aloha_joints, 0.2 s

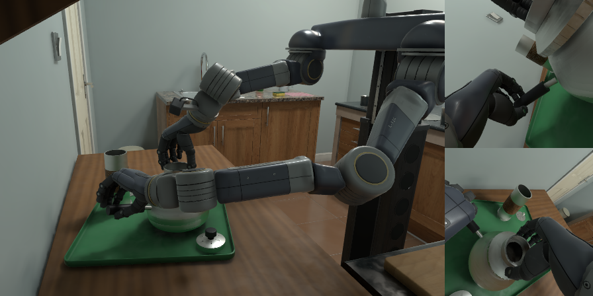R joints -5 81 -76 57 41 -114 113, 578 -27 149, 1 0 -100, 47 -88 0, 66, tips 15 5 125, 21 86 125, 4 86 126, -13 78 122, -28 81 109. L joints 13 59 -50 36 115 -44 -105, 728 16 93, 54 -40 -74, -15 82 -55, 16, tips 15 -31 124, 23 -61 126, 5 -63 125, -12 -56 122, -28 -59 110. Torso joints 569. Base. Camera 792 684 422, -41 -87 -29, -91 42 2
[0.230, 1.033, -0.875, 0.631, 2.001, -0.768, -1.828, 0.17, 0.015, -0.031, 0.124, 0.023, -0.061, 0.126, 0.005, -0.063, 0.125, -0.012, -0.056, 0.122, -0.028, -0.059, 0.110, -0.090, 1.415, -1.331, 1.000, 0.709, -1.989, 1.973, 0.69, 0.015, 0.005, 0.125, 0.021, 0.086, 0.125, 0.004, 0.086, 0.126, -0.013, 0.078, 0.122, -0.028, 0.081, 0.109, 0.569, 0.000, 0.000, 0.000]

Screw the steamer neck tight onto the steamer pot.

[0.230, 1.034, -0.877, 0.633, 1.999, -0.767, -1.825, 0.01, 0.019, -0.062, 0.110, 0.020, -0.041, 0.117, 0.005, -0.052, 0.121, -0.012, -0.056, 0.122, -0.028, -0.059, 0.110, -0.008, 1.415, -1.371, 1.143, 0.716, -1.908, 1.847, 0.87, 0.015, -0.002, 0.125, 0.021, 0.097, 0.125, 0.004, 0.096, 0.126, -0.013, 0.095, 0.122, -0.028, 0.096, 0.107, 0.569, 0.000, 0.000, 0.000]
